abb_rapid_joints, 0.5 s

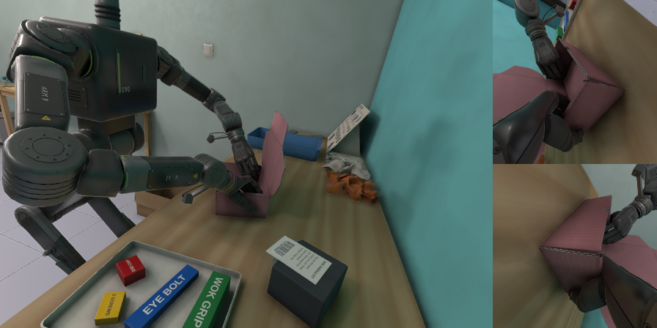R joints 54 42 -78 98 59 -26 -62, 515 -74 29, 72 9 -69, -19 98 -7, 4, tips 13 38 122, 21 57 123, 4 58 125, -12 58 121, -27 58 109. L joints 47 52 -71 114 40 -43 -15, 451 140 36, 46 13 -88, -28 96 0, 27, tips 15 -30 123, 21 -74 125, 4 -70 125, -13 -70 122, -28 -73 110. Torso joints 300. Base. Camera 581 -699 423, -15 92 -37, 97 21 12
T_ROB_R: MoveAbsJ [53.5,41.7,-77.8,97.9,58.6,-26.5,-61.9], vmax, fine, tool0;
T_ROB_R: g_MoveTo 4.2;
T_ROB_R: Set_thumb [13.2,38.2,122.1];
T_ROB_R: Set_index [20.7,57.2,122.8];
T_ROB_R: Set_middle [4.5,57.6,124.8];
T_ROB_R: Set_ring [-12.1,57.9,121.1];
T_ROB_R: Set_little [-27.2,58.1,109.1];
T_ROB_L: MoveAbsJ [47.0,51.6,-71.0,114.3,39.7,-42.7,-15.1], vmax, fine, tool0;
T_ROB_L: g_MoveTo 27.1;
T_ROB_L: Set_thumb [14.5,-29.9,122.9];
T_ROB_L: Set_index [21.1,-74.1,124.9];
T_ROB_L: Set_middle [3.9,-69.9,125.0];
T_ROB_L: Set_ring [-12.5,-70.4,121.7];
T_ROB_L: Set_little [-27.5,-72.9,109.6];
Set_torso [300.5];
Set_base [0.0,0.0,0.0];

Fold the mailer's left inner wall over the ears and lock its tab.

T_ROB_R: MoveAbsJ [52.2,41.5,-77.9,97.2,57.0,-24.7,-62.3], vmax, fine, tool0;
T_ROB_R: g_MoveTo 0.0;
T_ROB_R: Set_thumb [18.1,63.5,110.3];
T_ROB_R: Set_index [20.3,48.9,119.7];
T_ROB_R: Set_middle [4.7,49.7,121.6];
T_ROB_R: Set_ring [-11.7,54.9,120.0];
T_ROB_R: Set_little [-27.3,58.1,109.1];
T_ROB_L: MoveAbsJ [39.8,53.5,-68.3,116.7,24.8,-36.3,-12.7], vmax, fine, tool0;
T_ROB_L: g_MoveTo 5.8;
T_ROB_L: Set_thumb [16.1,-42.8,120.2];
T_ROB_L: Set_index [21.1,-66.7,124.3];
T_ROB_L: Set_middle [3.8,-59.5,123.1];
T_ROB_L: Set_ring [-12.5,-66.4,121.7];
T_ROB_L: Set_little [-27.6,-68.8,109.6];
Set_base [0.0,-0.1,0.0];
